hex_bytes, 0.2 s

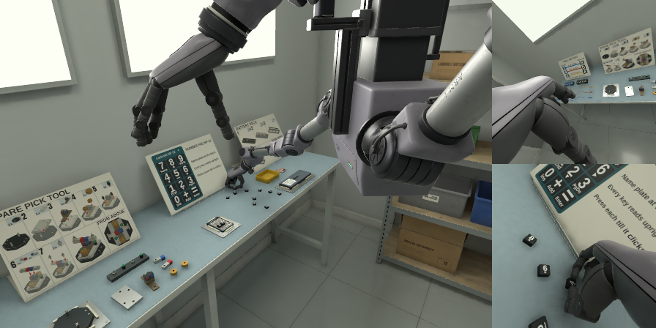R -88 756 1451, -6 100 7, -99 -6 10, 5, tips 16 31 108, 22 58 109, 5 44 72, -11 40 63, -27 38 57. L -90 128 429, 0 100 0, 100 0 -4, 96, tips 15 12 123, 26 -105 124, 5 -106 125, -16 -106 122, -40 -102 103. Base. Camera 759, -1 39 92, 100 3 0

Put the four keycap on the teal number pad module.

7F98057B2800800800FFF7F98168007FF7E87F88008017E17FF8017E1800800800800800800800800800000800800800800800800800800800800800800800800800800800800
